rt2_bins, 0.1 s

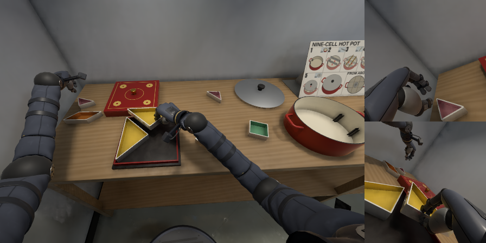R 577 43 82, 38 33 -87, 69 53 50, 0, tips 15 39 124, 24 53 126, 6 55 125, -10 43 56, -22 42 51. L 790 456 135, 38 15 -91, -85 -34 -41, 13, tips 15 -33 124, 24 -61 126, 7 -61 126, -10 -40 66, -22 -39 60. Base. Camera 129 -8 559, 67 -7 -74, -11 -99 0

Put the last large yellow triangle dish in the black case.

0 127 129 127 128 128 128 255 128 128 128 128 128 128 128 128 128 128 128 128 128 128 128 128 128 128 128 128 128 220 128 128 128 128 128 128 128 128 128 128 128 128 128 128 128 128 128 128
